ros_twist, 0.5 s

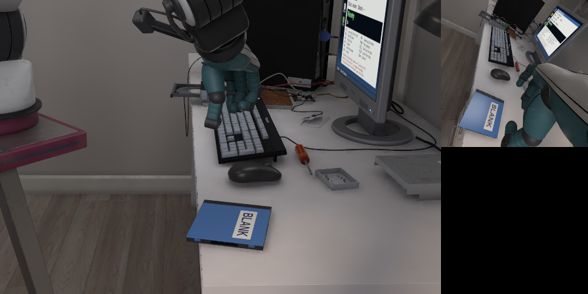R 364 -597 218, 8 4 -100, 93 36 9, 48, tips 16 16 107, 24 102 113, 5 57 101, -12 50 92. Camera -213 -1086 456, 71 61 -34, 66 -75 3

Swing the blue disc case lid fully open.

twist: {linear: {x: 0.013, y: 0.007, z: -0.036}, angular: {x: 0.00, y: -0.01, z: 0.05}}
gripper: {position: 0.068}
thumb: {thumb_x: 0.000, thumb_y: 0.000, thumb_z: 0.000}
index: {index_x: 0.001, index_y: 0.031, index_z: -0.009}
middle: {middle_x: 0.000, middle_y: 0.035, middle_z: 0.018}
ring: {ring_x: -0.002, ring_y: 0.031, ring_z: 0.021}
